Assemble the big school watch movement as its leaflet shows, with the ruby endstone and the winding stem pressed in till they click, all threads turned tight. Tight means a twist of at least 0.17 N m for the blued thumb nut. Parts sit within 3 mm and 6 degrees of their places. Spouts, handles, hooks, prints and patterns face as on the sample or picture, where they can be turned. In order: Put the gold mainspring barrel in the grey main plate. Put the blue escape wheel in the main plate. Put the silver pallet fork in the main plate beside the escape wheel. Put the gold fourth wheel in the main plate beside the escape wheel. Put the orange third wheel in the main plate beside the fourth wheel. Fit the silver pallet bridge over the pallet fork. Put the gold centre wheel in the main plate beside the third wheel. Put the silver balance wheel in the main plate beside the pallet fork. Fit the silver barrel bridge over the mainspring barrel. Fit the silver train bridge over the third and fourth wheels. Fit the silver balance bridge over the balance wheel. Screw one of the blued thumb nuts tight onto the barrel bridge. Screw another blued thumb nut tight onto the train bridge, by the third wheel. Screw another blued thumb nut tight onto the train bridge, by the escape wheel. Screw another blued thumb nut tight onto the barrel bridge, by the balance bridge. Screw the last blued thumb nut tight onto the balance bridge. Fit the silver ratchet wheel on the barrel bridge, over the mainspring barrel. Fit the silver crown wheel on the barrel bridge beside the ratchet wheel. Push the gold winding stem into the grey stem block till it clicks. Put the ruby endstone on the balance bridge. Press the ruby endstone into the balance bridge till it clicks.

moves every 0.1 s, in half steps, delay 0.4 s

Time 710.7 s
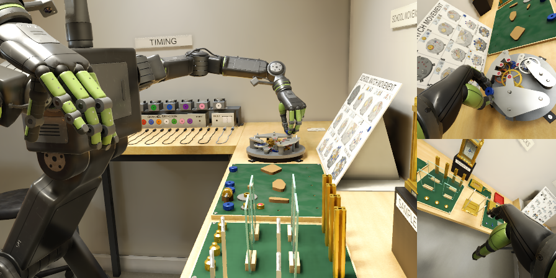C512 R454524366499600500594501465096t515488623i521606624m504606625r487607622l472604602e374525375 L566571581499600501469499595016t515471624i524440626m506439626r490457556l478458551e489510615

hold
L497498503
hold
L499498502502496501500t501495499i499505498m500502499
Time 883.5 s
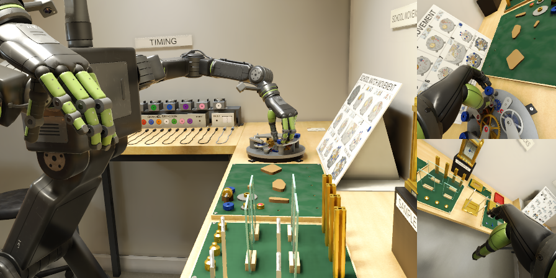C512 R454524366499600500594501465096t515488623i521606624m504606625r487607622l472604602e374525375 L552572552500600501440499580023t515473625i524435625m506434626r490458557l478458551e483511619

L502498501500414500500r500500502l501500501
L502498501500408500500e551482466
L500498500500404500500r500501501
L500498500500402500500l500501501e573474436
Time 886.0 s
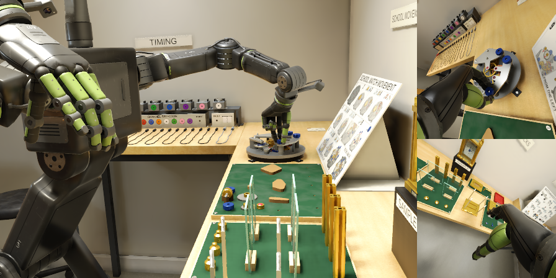C512 R454524366499600500594501465096t515488623i521606624m504606625r487607622l472604602e374525375 L553571551501600501522501403019t515471625i524437626m506437625r490460566l478461559e513503584

L499498504500604500500r500500497l500500498e447506575
L499498502498604499500r500500497l500500498
L500498503498602499500
L500498503500600497500t499485495i499508497m500506497r500499497l500499498
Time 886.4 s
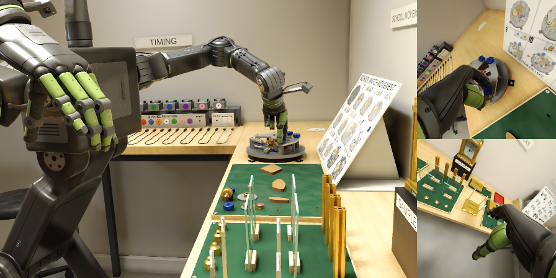C512 R454525366499600500594501465096t515488623i521606624m504606625r487607622l472604602e374525375 L553571551500600500453500412016t515469625i524437626m506438625r490460563l479461556e506501596

L500498503500600497500
L499498502500594500500
L500498500500586500500r499499498l500499499
L500498500498566499500
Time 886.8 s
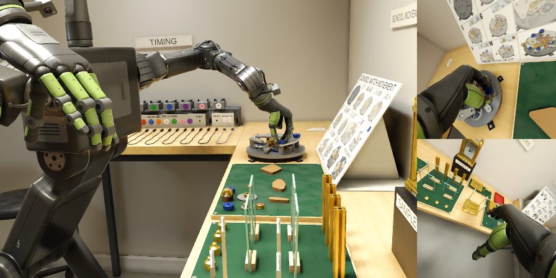C512 R454524366499600500594501465096t515488623i521606624m504606625r487607622l472604602e374525375 L553571551500600500408500460016t516469625i524437626m506438625r491460560l479461554e495504609

L500498500498534499500t497486496l500499499
hold
Lt495486496i498510498m500504499r500498499l500499499
hold
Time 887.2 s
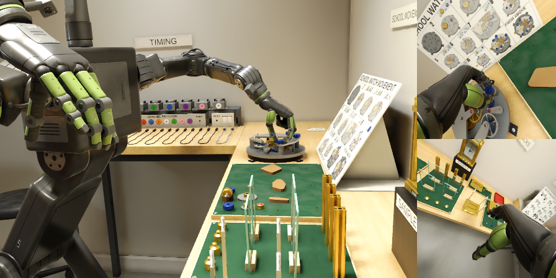C512 R454524366499600500594501465096t515488623i521606624m504606625r487607622l472604602e374525375 L553572552499600501406499534016t517468624i524437625m506439624r490459557l479459552e482511620

L498496499t497492498i499505499m500502500r500499500
L498494499500498500500t500499500i500500499m500500499r500501500l500501501
L498490499500490500500t501502499i500498499m500498499
L498484499500478500500t500504499i500496499m500496499r500501500
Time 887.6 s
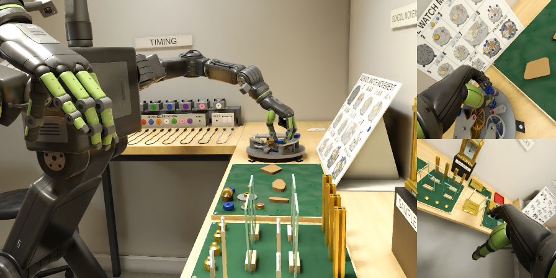C512 R454524366499600500594501465096t515488623i521606624m504606625r487607622l472604602e374525375 L553572552500600501409500542016t517469625i524437626m506439625r490458556l478458551e481511620

L498482499500462500500t500503500m500497500
L499490502500442500500i500498500r500501502l501500501
L499498502500430500500t499501501m500498501r500501504l500500503
L500500500500424500500t498500500r500501503l501501503e550474461
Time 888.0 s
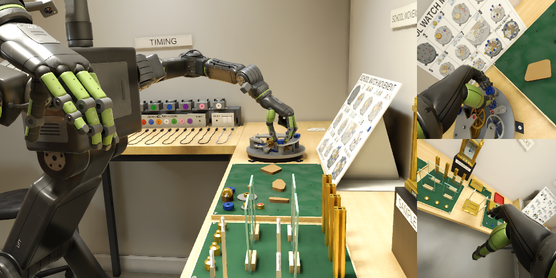C512 R454524366499600500594501465096t515488623i521606624m504606625r487607622l472604602e374525375 L553570552500600500407500537019t517471624i524435625m506437624r490458556l478459551e481511620

L500500500500420500500r500501506l501503504
L502496501502420501500l501502503
L499498502502418501500m500499500r500500504l501501503
L497500500500418500500r500500502
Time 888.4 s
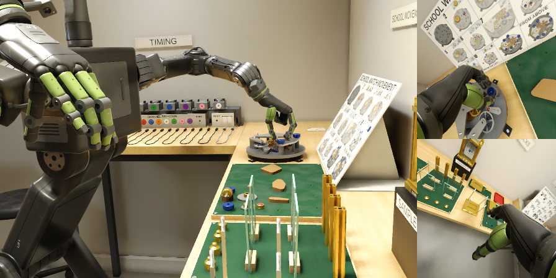C512 R453524366499600500594501465096t515488623i521606624m504606625r487607622l472604602e374525375 L553569552500600500400500494025t517474625i524433625m506434625r490459559l478459553e486509617

L499504502500434500500r500500502l500500502
L499514502500466500500
L499518502
hold
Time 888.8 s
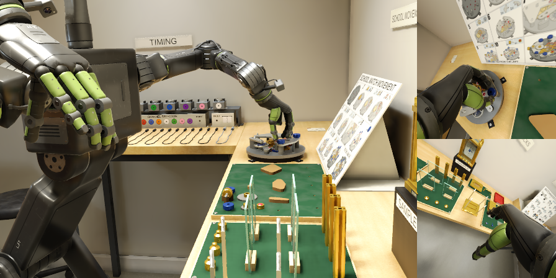C512 R454524366499600500594501465096t515488623i521606624m504606625r487607622l472604602e374525375 L553569551501600500427501432025t515473625i524433625m506433625r490460564l479461558e501503602

hold
hold
hold
Lt500494500i500504500m500504500
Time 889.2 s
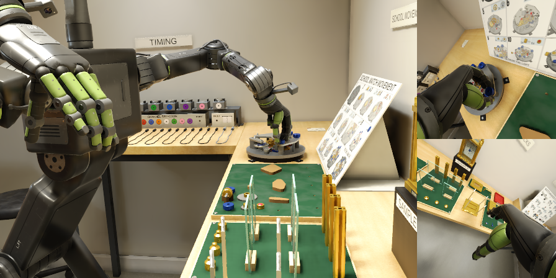C512 R454524366499600500594501465096t515488623i521606624m504606625r487607622l472604602e374525375 L553571551501600500438501422026t515473625i524433625m506433625r490460566l478461559e504503599

hold
L499498502500502500500t500497500i500504500m500505500
Lt500500499i500504500m500505500
Li500504500m501500500
L497500503499504502500t500497499i499500500m501500500
L497502503500514500500t501485497i499503499m500505498r500499499l500499499
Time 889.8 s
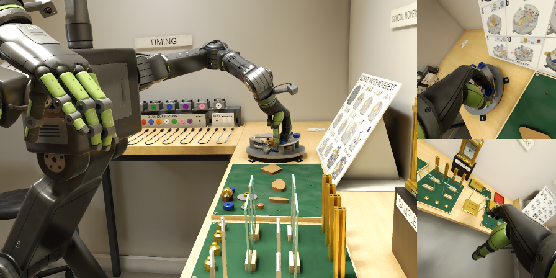C512 R454524366499600500594501465096t515488623i521606624m504606625r487607622l472604602e374525375 L553571551501600500438501422021t515471625i524436625m506435625r490460566l478461559e504503599

L499502502500526500500t502474492i498509497m499511496r500500497l501499498e487496516
L499502502500550500500t502476492l501499497
L499500504500572500500t502475491i498511496m499511495r500500497
L499500504498582499500t501473489i498513495m500512494r500500497l501500498
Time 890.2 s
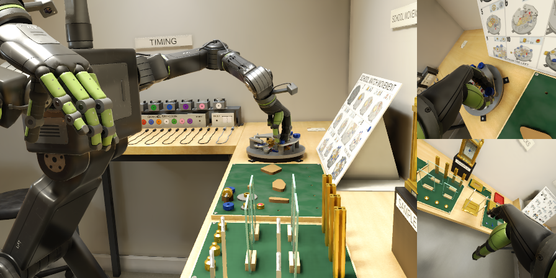C512 R454524366499600500594501465096t515488623i521606624m504606625r487607622l472604602e374525375 L553571551501600500435501424019t515472624i524437625m507437625r490460566l478461559e503504600

L500500503498584499500t498470487i498515494m500512494r500500497l500500498
L500500500500582500500r500500497l500500498
L501500498500574500500t494472488i498516494m500510495r500500497l500500498
L501498498498546499500t492472488i498517494l500499498
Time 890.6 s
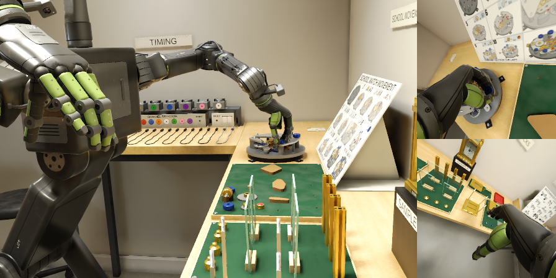C512 R454524366499600500594501465096t515488623i521606624m504606625r487607622l472604602e374525375 L553572551500600501410501457014t520468624i523437625m505440625r490460562l479460556e494506610

L501498498500518497500
Lt489473488r500499498l500499498
L501498498500502500500
Lt487473488i497516494l500499499
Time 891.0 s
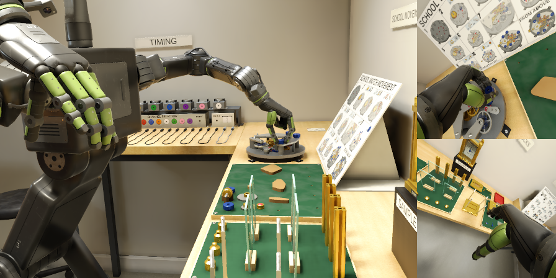C512 R453524366499600500594501465096t515488623i521606624m504606625r487607622l472604602e374525375 L553572552500600501400500506012t524466624i524437625m505441624r490460559l479460554e486510617

Lr499498499
Lt494480493i498512496m500507497r499499500
L501494498500498500500t496493498i499504499m500503499r500500501
L501488498500494500500t500501500i500499500m500499500r501501500l500501500
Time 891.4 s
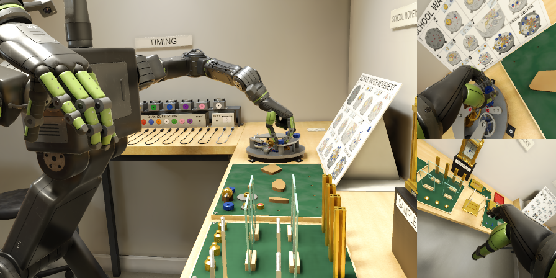C512 R453524366499600500594501465096t515488623i521606624m504606625r487607622l472604602e374525375 L553572552500600500401500514012t523466624i524437625m505441624r491459557l478459551e484511618

L501482498500482500500t500503500i500497500m500497500e509484492
L500478497500468500500t500504500i500496500m500496500
L497486500500448500500i500497500
L497496500502432501500t497503500i500499500m501496500r500501502l500500502
